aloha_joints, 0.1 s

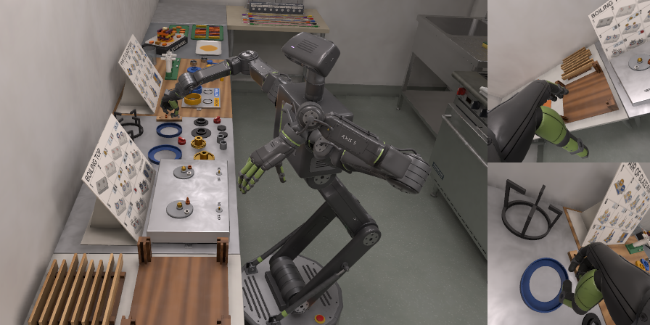R joints 112 86 -123 99 -127 70 -101, 434 -571 78, -1 0 -100, 54 -84 -1, 7, tips 17 31 106, 18 63 107, 6 43 74, -10 40 66, -21 40 59. L joints 34 111 4 120 108 -80 30, 332 373 354, 0 0 -100, -100 0 0, 96, tips 15 12 123, 21 -106 124, 4 -106 125, -13 -107 122, -28 -104 102. Torso joints 404. Base. Camera 706 1287 1060, -27 -79 -55, -95 29 5
[0.598, 1.929, 0.062, 2.096, 1.890, -1.402, 0.518, 1.00, 0.015, 0.012, 0.123, 0.021, -0.106, 0.124, 0.004, -0.106, 0.125, -0.013, -0.107, 0.122, -0.028, -0.104, 0.102, 1.961, 1.501, -2.138, 1.728, -2.212, 1.219, -1.756, 0.08, 0.017, 0.031, 0.106, 0.018, 0.063, 0.107, 0.006, 0.043, 0.074, -0.010, 0.040, 0.066, -0.021, 0.040, 0.059, 0.404, 0.000, 0.000, 0.000]

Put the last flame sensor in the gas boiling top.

[0.597, 1.930, 0.062, 2.096, 1.890, -1.402, 0.518, 1.00, 0.015, 0.012, 0.123, 0.021, -0.106, 0.124, 0.004, -0.106, 0.125, -0.013, -0.107, 0.122, -0.028, -0.104, 0.102, 1.911, 1.506, -2.134, 1.558, -2.176, 1.080, -1.875, 0.08, 0.017, 0.030, 0.105, 0.018, 0.062, 0.107, 0.006, 0.044, 0.073, -0.010, 0.040, 0.066, -0.022, 0.040, 0.059, 0.404, 0.000, 0.000, 0.000]
